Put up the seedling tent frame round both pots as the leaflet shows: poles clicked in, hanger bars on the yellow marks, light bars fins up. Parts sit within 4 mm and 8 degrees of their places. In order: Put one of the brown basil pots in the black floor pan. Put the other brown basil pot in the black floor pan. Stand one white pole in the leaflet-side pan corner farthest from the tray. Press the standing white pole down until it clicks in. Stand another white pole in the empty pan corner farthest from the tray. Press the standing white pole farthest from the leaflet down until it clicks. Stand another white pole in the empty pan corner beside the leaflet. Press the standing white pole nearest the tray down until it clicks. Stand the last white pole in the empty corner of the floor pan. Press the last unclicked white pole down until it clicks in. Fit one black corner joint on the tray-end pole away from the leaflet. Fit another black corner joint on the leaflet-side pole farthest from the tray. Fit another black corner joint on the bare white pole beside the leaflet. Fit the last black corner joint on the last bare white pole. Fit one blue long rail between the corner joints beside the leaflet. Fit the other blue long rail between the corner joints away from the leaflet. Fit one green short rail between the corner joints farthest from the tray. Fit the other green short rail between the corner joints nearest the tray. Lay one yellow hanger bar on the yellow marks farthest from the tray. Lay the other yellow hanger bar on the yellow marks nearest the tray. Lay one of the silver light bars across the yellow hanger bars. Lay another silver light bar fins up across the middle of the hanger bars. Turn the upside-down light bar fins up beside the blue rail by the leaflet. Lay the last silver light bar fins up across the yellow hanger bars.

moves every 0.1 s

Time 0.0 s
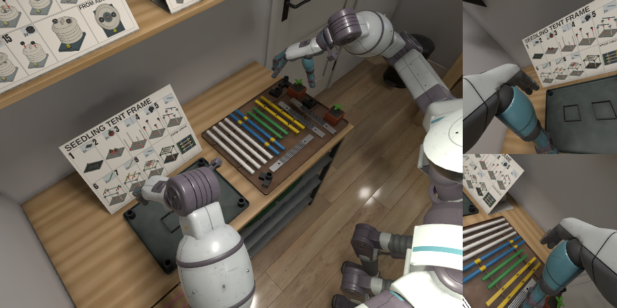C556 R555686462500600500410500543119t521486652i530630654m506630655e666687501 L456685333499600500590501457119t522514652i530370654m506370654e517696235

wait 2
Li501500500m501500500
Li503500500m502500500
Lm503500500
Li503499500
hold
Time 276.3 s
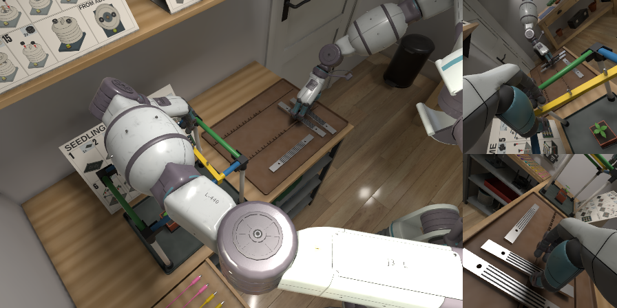C556 R572737465492600503429496429034t522531654i534585655m509585655e679612481 L460671387500599511426508434030t521467653i533417655m509416654e508615283

hold
L498500498
L496500496
L495500495
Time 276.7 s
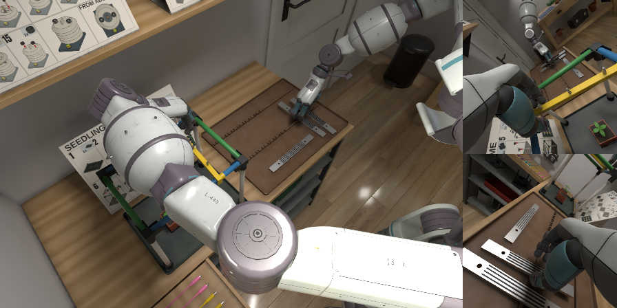C556 R572737465492600503429496429034t522531654i534585655m509585655e679612481 L459671386500599511426508434030t521467653i533417655m509416654e508615283

L496500496
L497500498
hold
hold
hold
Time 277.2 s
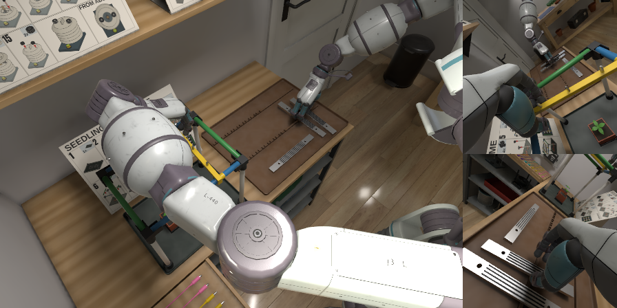C556 R572737465492600503429496429034t522531654i534585655m509585655e679612481 L458671385500599511426508434030t521467653i533417655m509416654e508615283

hold
L499500499
hold
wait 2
L501495501
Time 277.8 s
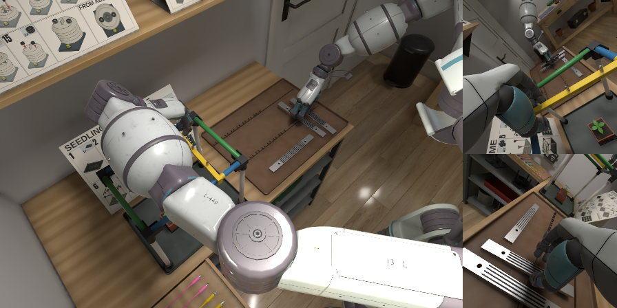C556 R572737465492600503429496429034t522531654i534585655m509585655e679612481 L457671385500599511426508434030t521467653i533417655m509416654e508615283

L502489502
L499481499
L495477493
L492476481e499486487
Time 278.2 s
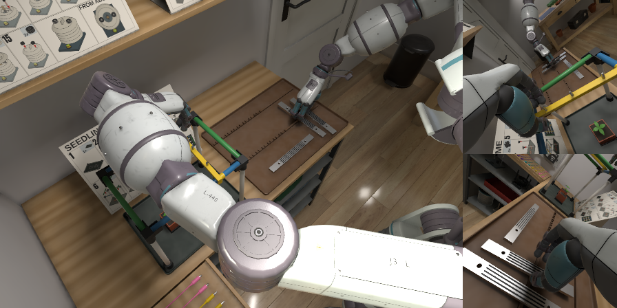C556 R572737465492600503429496429034t522531654i534585655m509585655e679612481 L457664384500599511426508434030t521467653i533417655m509416654e508612283

L494479470501500500500e497486472
L509486463e496491450
L526494463e497496438
L537501466e500499436
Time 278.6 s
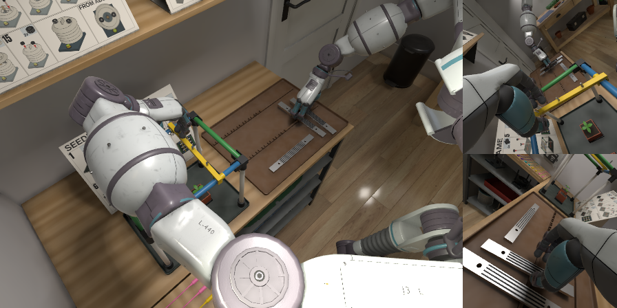C556 R572737465492600503429496429034t522531654i534585655m509585655e679612481 L460658371500599512426508434030t521467653i533417655m509416654e507608264

L541504470e504500441
L543509474e506503448
L541514477e507506455
L532522482e506510466
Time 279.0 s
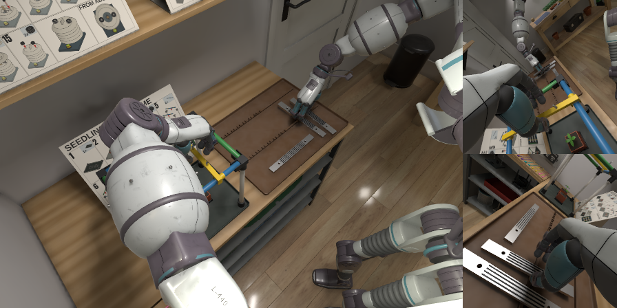C556 R573737465492600503429496429034t522531654i534585655m509585655e679612481 L477661359499599512426507434030t521467653i533417655m509416654e509608242

L522526487e504512478
L511523494
L504516499
L500508501
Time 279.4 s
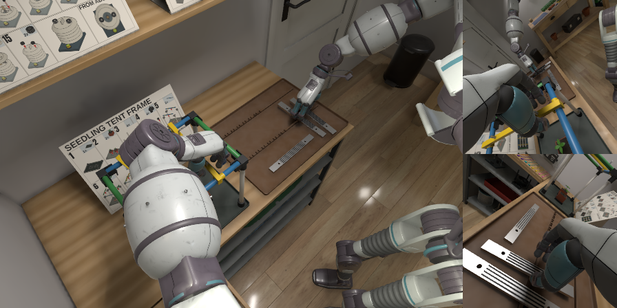C556 R572736465492600503429496429034t522531654i534585655m509585655e679612481 L483670356500599512426508434030t521467653i533417655m509416654e510613236

hold
hold
hold
L501500501
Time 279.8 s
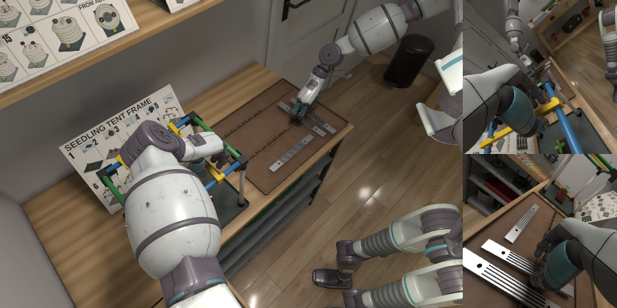C556 R572737465492600503429496429034t522531654i534585655m509585655e679612481 L483671356500599512426508434030t521467653i533417655m509416654e510613236

L503500502
L505500504
L506500505
L506500506
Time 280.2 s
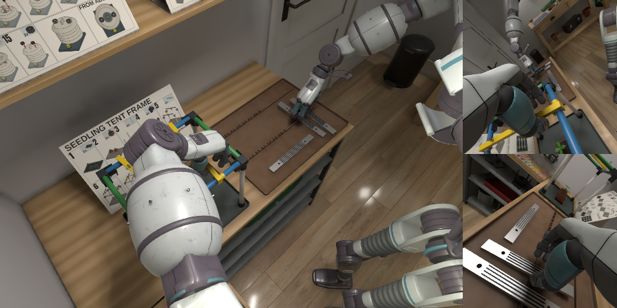C556 R572737465492600503429496429034t522531654i534585655m509585655e679612481 L485671357500599512426508434030t521467653i533417655m509416654e510613237

L506500506
L505500505
L504500503
L502500502
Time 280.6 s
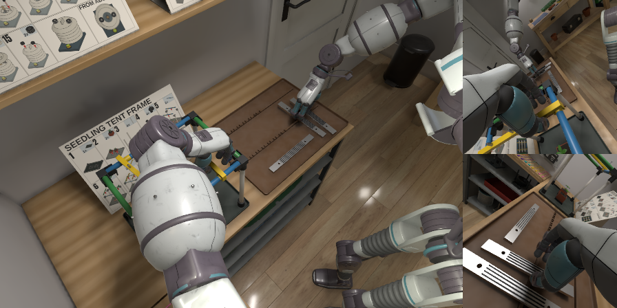C556 R572737465492600503429496429034t522531654i534585655m509585655e679612481 L487671359500599512426508434030t521467653i533417655m509416654e510613238

hold
hold
hold
L498500499
L497500498
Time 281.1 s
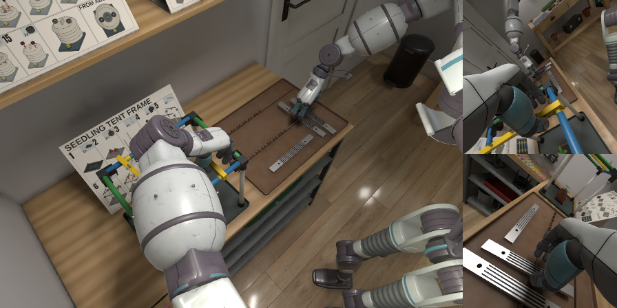C556 R572737465492600503429496429034t522531654i534585655m509585655e679612481 L487671359500599512426508434030t521467653i533417655m509416654e510614238

L496500496e501497498
L496500495
L495500495
L495501496
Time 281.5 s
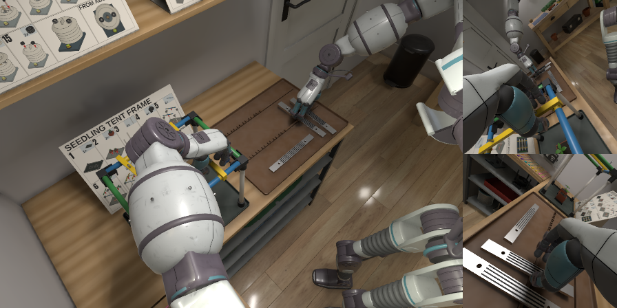C556 R572737465492600503429496429034t522531654i534585655m509585655e679612481 L485671358500599512426508434030t521467653i533417655m509416654e510613237

L496500496
L497500497
hold
hold
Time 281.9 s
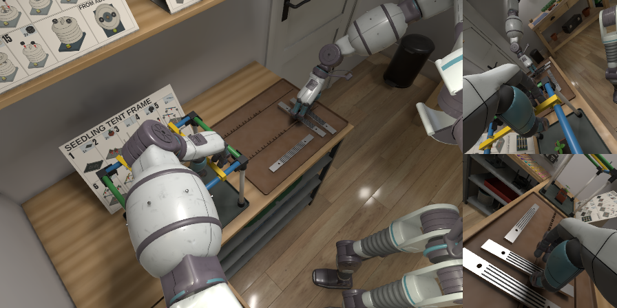C556 R572737465492600503429496429034t522531654i534585655m509585655e679612481 L484671356500599512426508434030t521467653i533417655m509416654e510613236

hold
L500494500
L501488501
L501481501e500488500
L501478501e500486500
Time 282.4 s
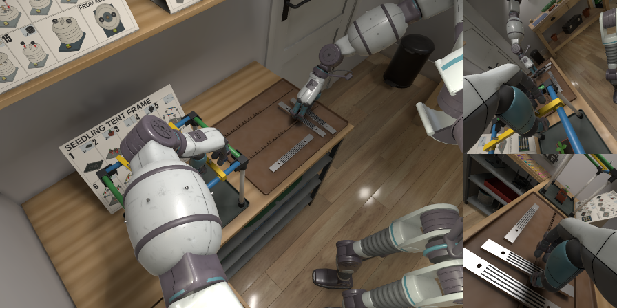C556 R572737465492600503429496429034t522531654i534585655m509585655e679612481 L484667357500599512426508434030t521467653i533417655m509416654e510611236

L495475496500499500500e501487497
L487477488501498500500e503490493
L475481477501497501500e504492487
L466487468501495501500e505496483
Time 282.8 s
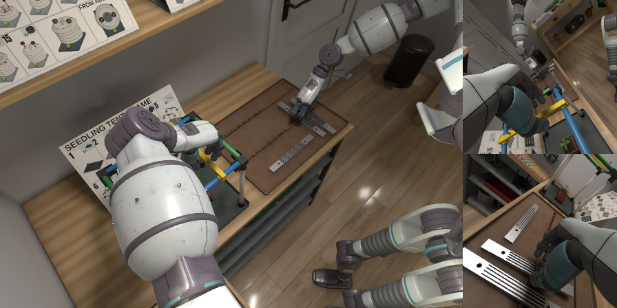C556 R572736465492600503429496429034t522531654i534585655m509585655e679612481 L479657352499599513427508432030t521467653i533417655m509416654e511606234

L462496464501494501500e505501482
L461499464502494502500e505502483
L464510467501495502500e504507486
L469521471501495501500e503512489
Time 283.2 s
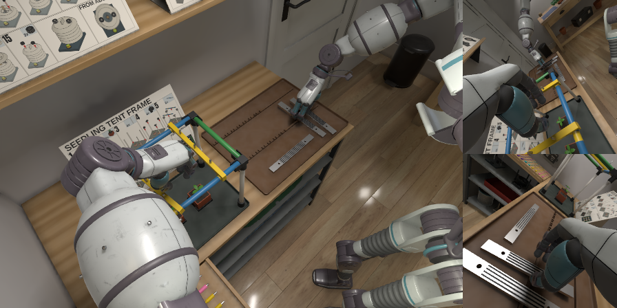C556 R572737465492600503429497429034t522531654i534585655m509585655e679612481 L463657337496599515433508426030t521467653i533417655m509416654e513608226

L480528482500496501500
L491529492
L499527499
L500518501
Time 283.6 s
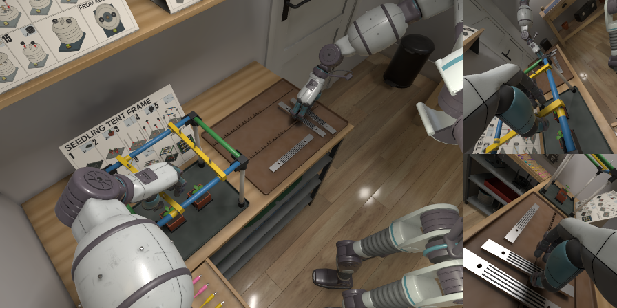C556 R572737465492600503429497429034t522531654i534585655m509585655e679612481 L458668332495599515436508424030t521467653i533417655m509416654e514614225

L500507501
L500503500
hold
hold
L499500499
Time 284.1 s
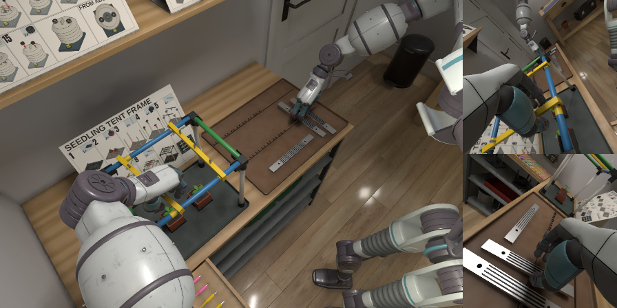C556 R572737465492600503429496429034t522531654i534585655m509585655e679612481 L457671332495599515436508424030t521467653i533417655m509416654e514615225

L498500498
L496500496
L495500495e500497499
L494500495
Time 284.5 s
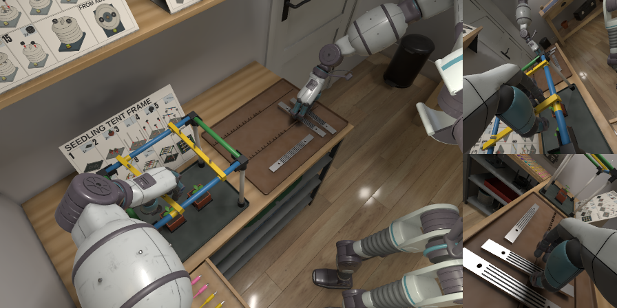C556 R572737465492600503429496429034t522531654i534585655m509585655e679612481 L456671331495599515435508424030t521467653i533417655m509416654e514615225

L494499495
L495500496
L497500497
L499501498
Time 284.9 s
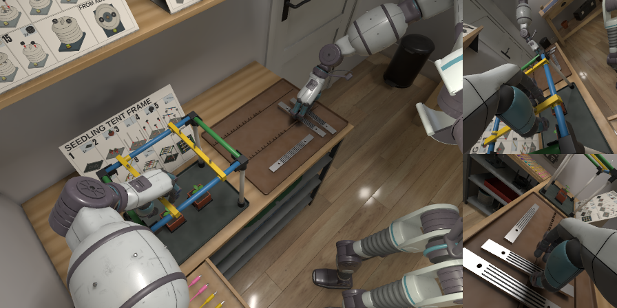C556 R572737465492600503429496429034t522531654i534585655m509585655e679612481 L454671329495599515436508424030t521467653i533417655m509416654e513615225

L499500499m500501500
hold
hold
L501495501
L502489503
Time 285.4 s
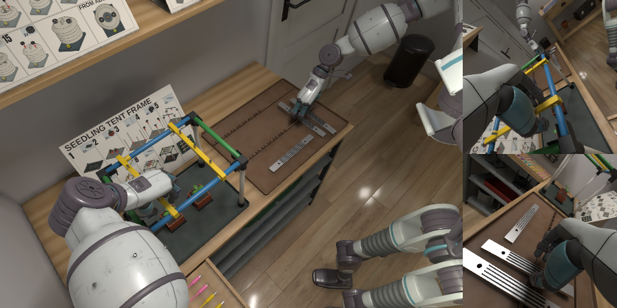C556 R572737465492600503429496429034t522531654i534585655m509585655e679612481 L454670329495599515435508424030t521467653i533417655m509417654e513615225

L499482507
L494479513e496488515
L482479522e492488530
L472482529501500501500e489491543
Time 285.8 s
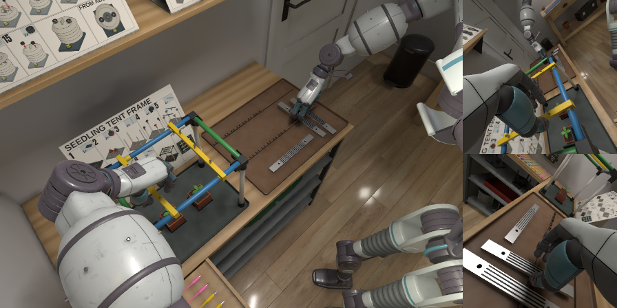C556 R572736465492600503429496429034t522531654i534585655m509585655e679612481 L451661334494599515435508424030t521467653i533417655m509417654e512610231

L466491533502499503500e489497546
L464496534503497505500e491500544
L466505533504496506500e493506541
L468513530504496507500e496510538
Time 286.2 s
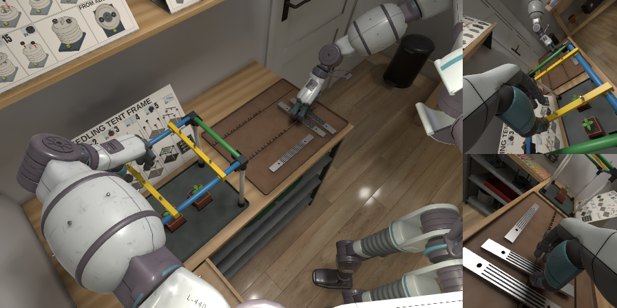C556 R572737465492600503429497429034t522531654i534585655m509585655e679612481 L436660348490598519437508422030t521467653i533417655m509417654e508611251

L473521525504497506500e497513532
L480526520503497505500e499515524
L489525512e500514512
L495515505e500507504
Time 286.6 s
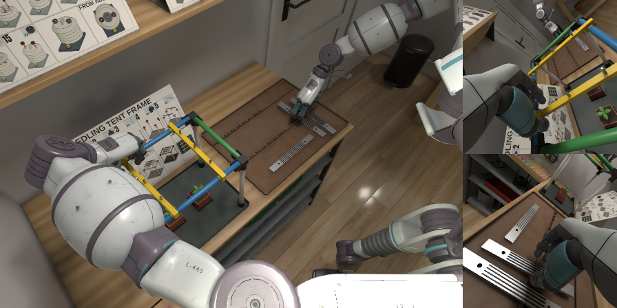C556 R572737465492600503429496429034t522531654i534585655m509585655e679612481 L428669357483596522440508421030t521467653i533417655m509417654e507616262

L499508499e500504499
L500503499501500501500e500502498
hold
hold
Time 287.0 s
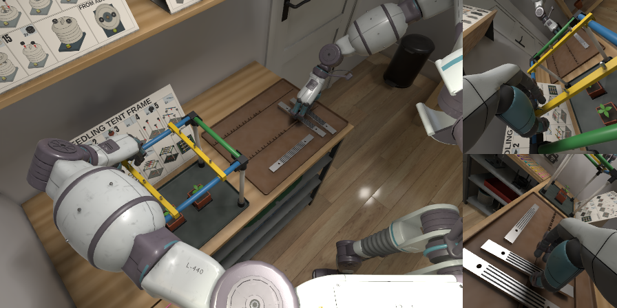C556 R572736465492600503429496429034t522531654i534585655m509585655e679612481 L427670357482596523440508421030t521467653i533417655m509417654e507617262

hold
L500500500
L501500500
L503500501
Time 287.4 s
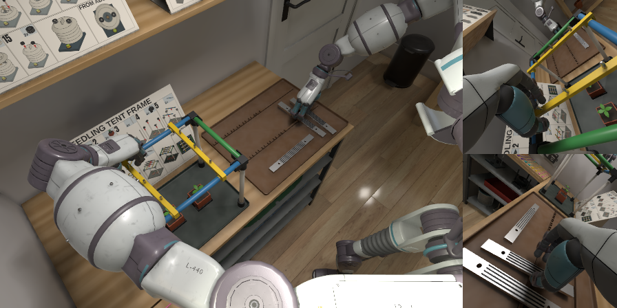C556 R572737465492600503429496429034t522531654i534585655m509585655e679612481 L427671357482596523440508421030t521467653i533417655m509417654e507617262

L504500503
L505500505
L506500507
L507500507
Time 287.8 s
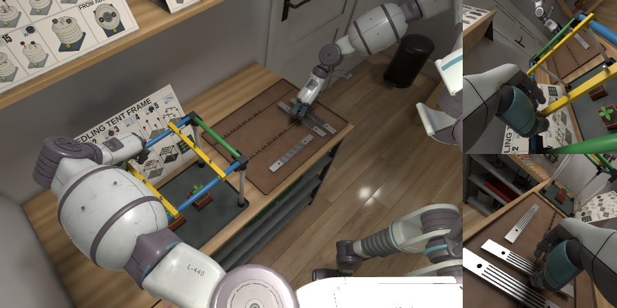C556 R572737465492600503429496429034t522531654i534585655m509585655e679612481 L429671359482596523440508421030t521467653i533417655m509417654e507618261

L506500506
L505500504
L503500502
hold
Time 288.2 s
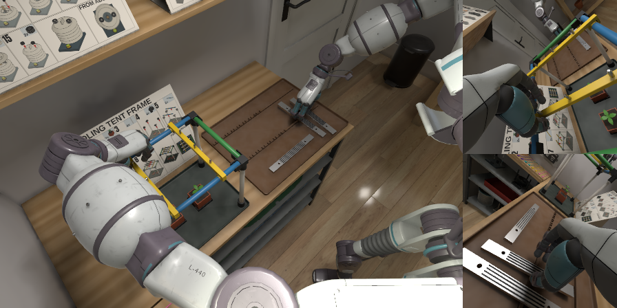C556 R572737465492600503429496429034t522531654i534585655m509585655e679612481 L431671361482596523440508421030t521467653i533417655m509417654e507618260

hold
hold
R500503500
R500507500
R500513500
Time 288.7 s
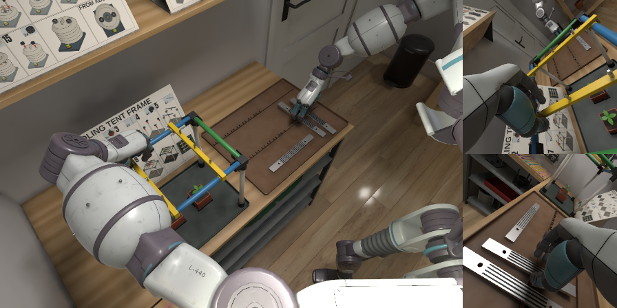C556 R572739465492600503429496429034t522531654i534585655m509585655e678613481 L432671361482596523440508421030t521467653i533417655m509417654e507618260

R500516501
R500514501
R500510500
hold
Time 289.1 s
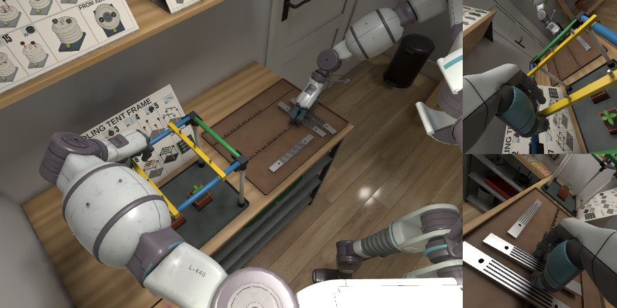C556 R572743465492600503429497429034t522531653i534585655m509585655e676614482 L432671361482596523440508421030t521467653i533417655m509417654e507618260

Rt499504500i500499500m500498500
Rt500507500i500495500m500494500
Ri500492500m500491500
Ri500489500m500494500
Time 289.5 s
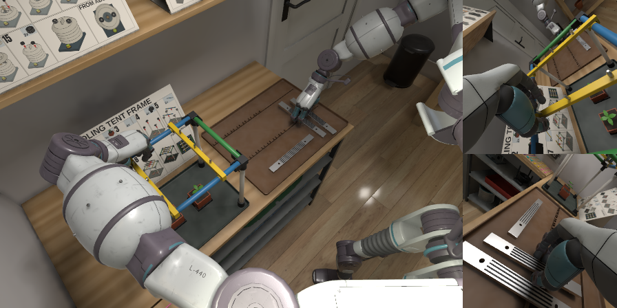C556 R573743465493600504429498429026t521533654i534579655m509579655e675614482 L432671361482596523440508421030t521467653i533417655m509417654e507618260

R499505500t501507499i500495500m500501499
Rt501504500i500500499
Rt502517496i499495498m500493497
Rt503530490i498487496m499484495
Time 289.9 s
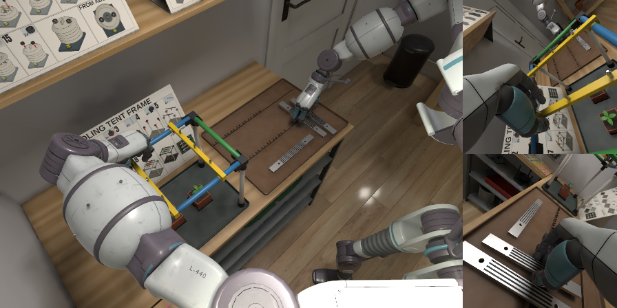C556 R573743465493600504429498429022t521535654i534577654m509577653e675614482 L432671361482596523440508421030t521467653i533417655m509417654e507618260

Rt505541484i497482494m499479492
hold
Ri497482494
hold
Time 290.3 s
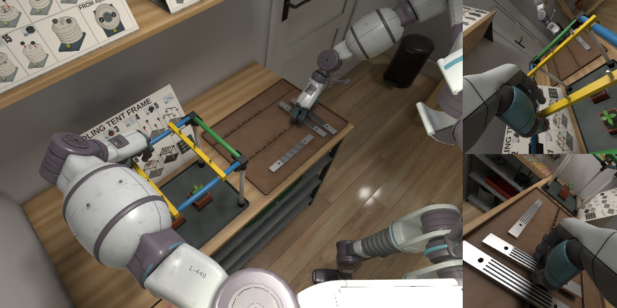C556 R573743465493600503429497429019t521536653i533576654m509576653e675614482 L432671361482596523440508421030t521467653i533417655m509417654e507618260

hold
R499501500 L498497500
R499498500 L497493499
R499491500 L498487499
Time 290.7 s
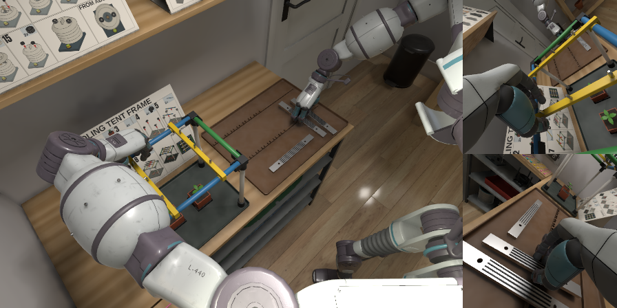C556 R572742465492600503429497429017t521538653i533576655m509574653e676614482 L431669361482596523440508421030t521467653i533417655m509417654e507617260

R500486500 L499484499
R501487500t504532487i498486494m499481491 L500485499
R501490500t504524491i498485494 L500490500
R500494500t504521493m499482492 L500496500
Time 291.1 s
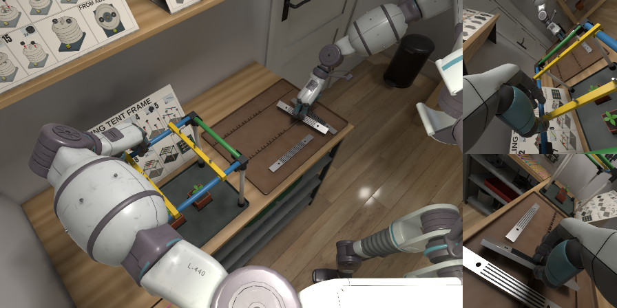C556 R573737465492600503429497429008t521546651i533572654m510576655e679612481 L431663360482596523440508421030t521467653i533417655m509417654e507615260

Rt503516495i498488496m498484493 L499499500
Rt503513496i499491497m498486494
Rt502509498i499494498m498489495
R500500500t502505499i500497499m499491496
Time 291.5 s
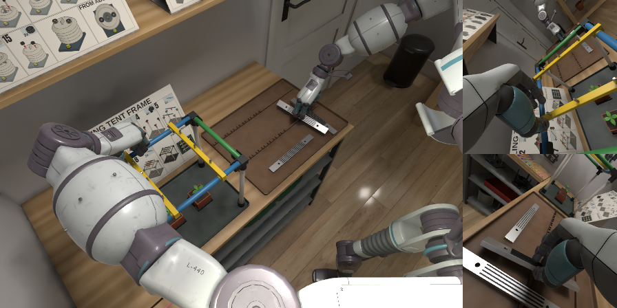C556 R572737465492600503429496429009t520543652i533571654m509574655e679612481 L431663360482596523440508421030t521467653i533417655m509417654e507614260

R497500502t502502499i500498499m499493496
R492500504t502504499
R488500506t502508498i500496499m500491496
R485500508500500499500t501510498m500490496
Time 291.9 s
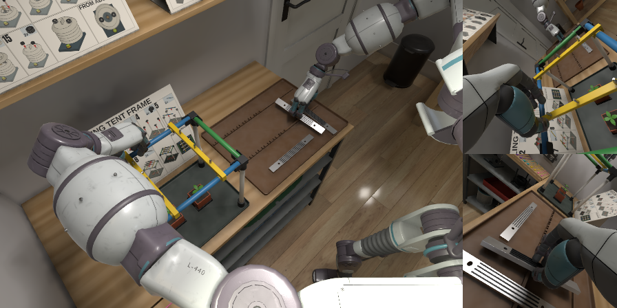C556 R570737466492600503429496429011t522541653i533571654m509573655e676613482 L431663360482596523440508421030t521467653i533417655m509417654e507614260

R484500509t501511497
R484501509t501512497i499496499m499490495
R487503508t501513497i499495499m499489495
R490504505t501512497i499496499
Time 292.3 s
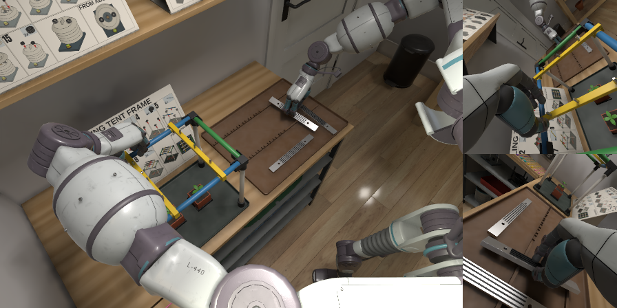C556 R563737470493600502429497429010t522542653i534570654m509573655e670614484 L431663360482596523440508421030t521467653i533417655m509417654e507614260

R495506503t500509498i499497499m499490495
R498507501t500505498i500498499m499493496
R500506500t500502500i500499500m500498499
R500503500t501500500i500501500m500501500
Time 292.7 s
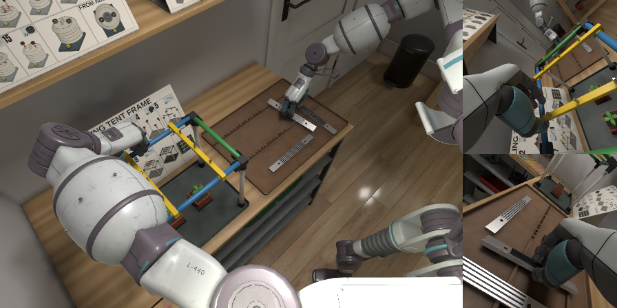C556 R562740471493600502429497429011t521540653i534570654m509573655e668615485 L431663360482596523440508421030t521467653i533417655m509417654e507614260

R501502500500500500500t501500500
Ri500502500m500502500
Rt500500499i500503500m500502500
Rt500498500i501505501m500504500
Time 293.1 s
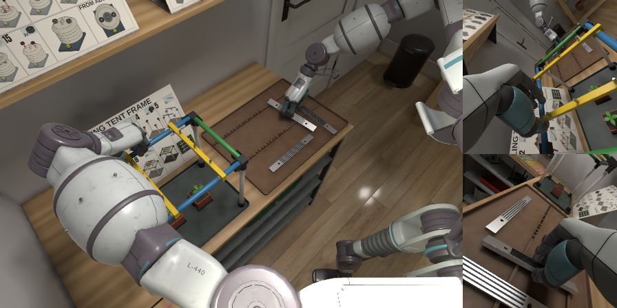C556 R562740471493600502429497429013t521539653i533571653m509575655e668615485 L431663360482596523440508421030t521467653i533417655m509417654e507614260

Rt500493500i501512501m500507500
Rt500489500i500517501m500509500
Rt501487499i500517500m500510499
Rt500494500i500508500
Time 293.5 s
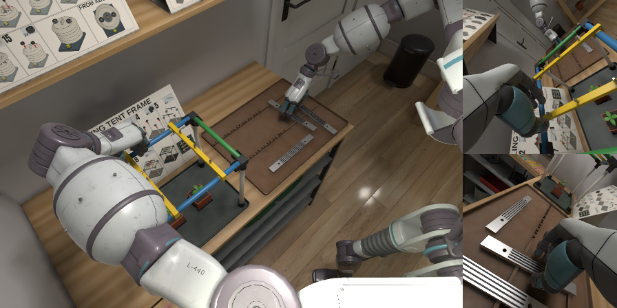C556 R562740471493600502429497429039t521528653i534589654m509586655e667615485 L431663360482596523440508421030t521467653i533417655m509417654e507614260

Rt500499500i500501500
Ri500497500m500501500
Rt500502500m500499500
R500500500500500499500
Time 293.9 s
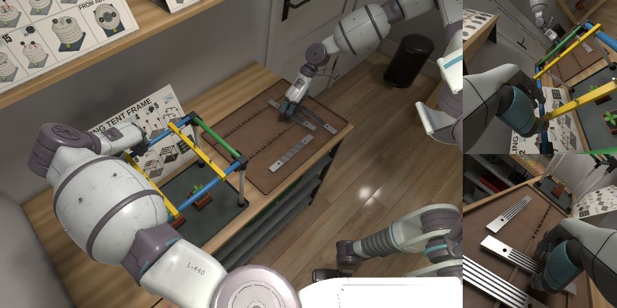C556 R562740471493600502429497429038t521528653i534587654m509587654e667615485 L431663360482596523440508421030t521467653i533417655m509417654e507614260

R500500501499499497500
R500500501499498496500
R500501501499497496500
R500501500499498497500
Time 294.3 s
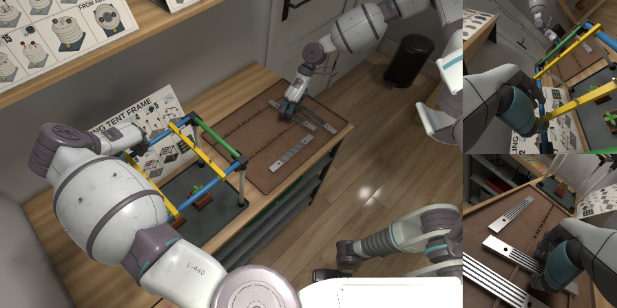C556 R562741471498600501432499427038t522529653i534587654m509587654e665615486 L431663360482596523440508421030t521467653i533417655m509417654e507614260

hold
R501500500500500499500
hold
R500500500
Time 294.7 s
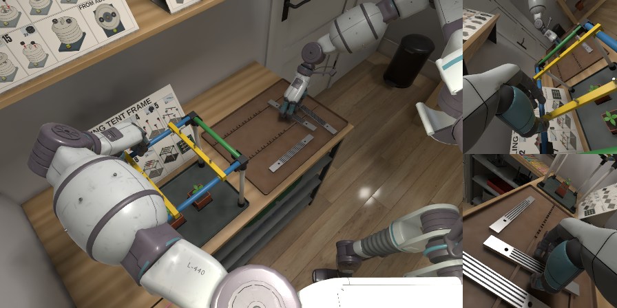C556 R562741471499600501432500427038t522529653i534587654m509587654e664615486 L431663360482596523440508421030t521467653i533417655m509417654e507614260

R499502500
R500505500
R500508500
R500508500
